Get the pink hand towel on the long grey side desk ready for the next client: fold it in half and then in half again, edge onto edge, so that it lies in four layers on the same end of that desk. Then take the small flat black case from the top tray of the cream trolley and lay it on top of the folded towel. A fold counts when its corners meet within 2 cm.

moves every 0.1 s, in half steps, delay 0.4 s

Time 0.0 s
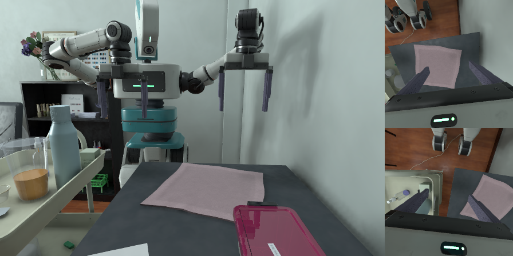C513 R443531425500600500600500495128e374477452 L542523417500600500600500495128e564462488

hold
L502500501
L507500504500502500500
L519500510498504499500
L531500519497506496500
L539500525497510496500e519506533
L545504531497512496500e521510541
L549508535497516496500e527520546
L549514540497520496500e531530548
L544522542497524496500e531538548
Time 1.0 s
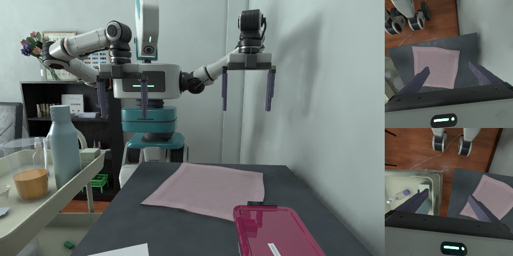C513 R443531425500600500600500495128e374477452 L546523419501600499600499492128e566463491

L535530541498528499500e531546548
L525534538498532499500e529554543
L511538531496536498500e527562535
L497542523496542500500e521564525
L483542514496546500500e517566516
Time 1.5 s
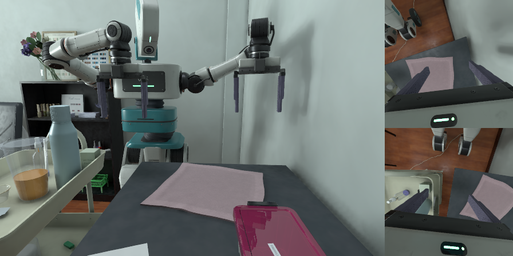C513 R443531425500600500600500495128e374477452 L558526429503600495597496476128e574470504

L470540505492548498500e512572502
L458534493490548497500e508568493
L449528489488550496500e501564480
Re500504500 L445522484489550494500e499560477
L442512480488548493500e497548471
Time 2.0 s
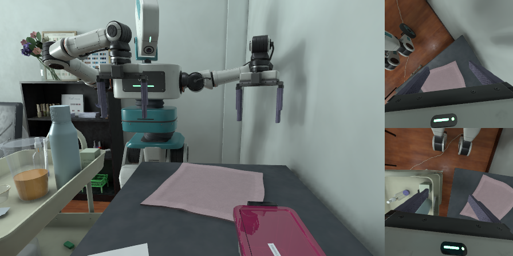C513 R443531425500600500600500495128e374477452 L560537436500599490581494442128e581488513

L442502478488544493500e495542468
L447502481488538493500e492538468
L453498482488534493500e491528470
L462496486491528495500e493518476
L472494489493520496500e495512484
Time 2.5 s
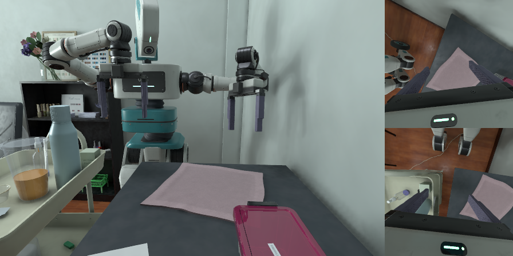C513 R443531425500600500600500495128e374478452 L544544432498598478542481411128e581507506

L481496492495512497500e497506489
hold
L498500499
hold
hold
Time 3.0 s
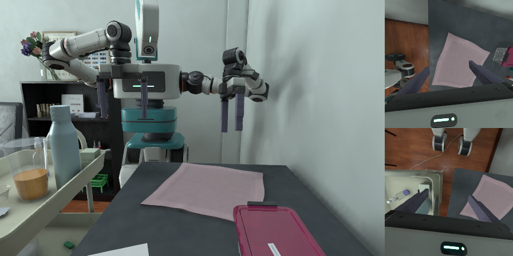C513 R443531425500600500600500495128e374478452 L534543428496595470516471406128e579512500

R504502497501506498500 L505506487502502496495
R509502496502514496500 L510512473504506493486e484520462
R515506492506520494500 L513516459508510489500e483514452
R521506491506526492500 L517518452508514486484e483500452
R524508490505532491500 L518520450508514486500e482496454
R525508491505534491500 L518520449508512486491e481500456
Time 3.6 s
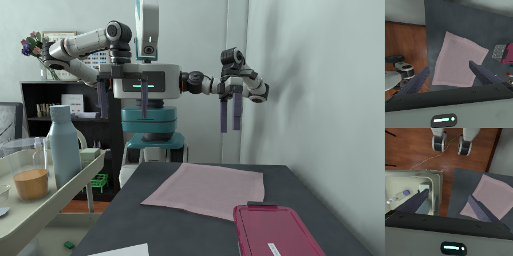C513 R443531425501600500600500493128e374478452 L534543427497595470514471405128e579513498

R526508489507536490500 L518520449507512483500e477498454
R525508486507536490500 L518520449507514483492e476496455
R525506486506536489500 L518518449508514486500
R525506488506534489500 L518518449508514486492
R525506486506534489500 L518520449506514485500e473496461
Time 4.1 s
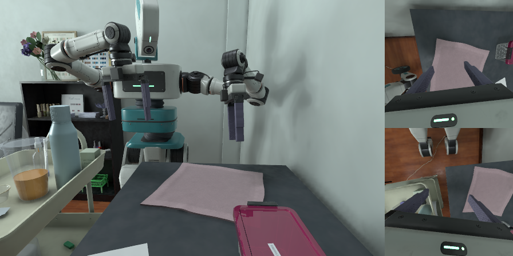C513 R449533422509599505593493465128e377480451 L538549413507597479499479402097e572515482

R527508487506536489500 L518520449507512483491
R527508487507536490500 L518518449507512483500
R525510486507534490494 L517520448506514485492
R528514486506534489500 L518520449506514485500
R528518486506534489488 L518516450506512485496
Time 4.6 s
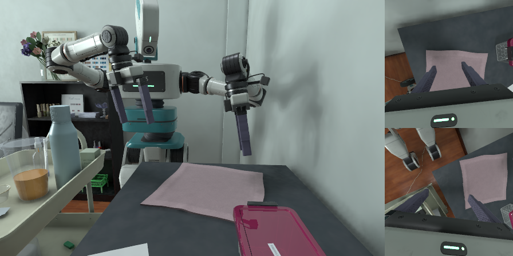C513 R455534419519598506577489438128e378482451 L543554400517597484485487402081e566514473

R528522486506534489500 L513514459506510489500
R530526487506536489478 L509510471504508493500
R530530487506536489500 L506506485500504496500
R531532485507534490489
R531534485506534489500
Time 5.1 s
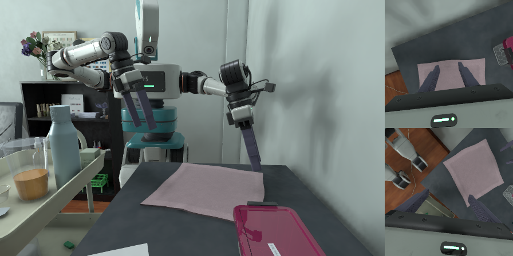C513 R463538415530595504551487415128e379486450 L548559386529595489472498404060e555514461

R531538485506536489489
R531540485506536489500e506516497
R531540485506536489488e508512498
R531538485506534489500
R531538485506534489492
